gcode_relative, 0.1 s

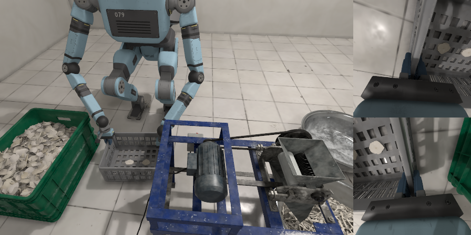R 457 -192 151, 17 7 -98, 11 -99 -5, 11. L 482 203 144, 14 2 -99, 11 -99 0, 10. Camera 1260 394 1195, -72 -10 -68, -13 99 -1

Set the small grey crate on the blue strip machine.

T1 G91 G1 X0.2 Y-0.2 Z3.2 A0.0 B0.0 C0.0 S0.0
T2 G91 G1 X0.5 Y-0.3 Z2.8 A0.0 B0.0 C0.0 S0.0
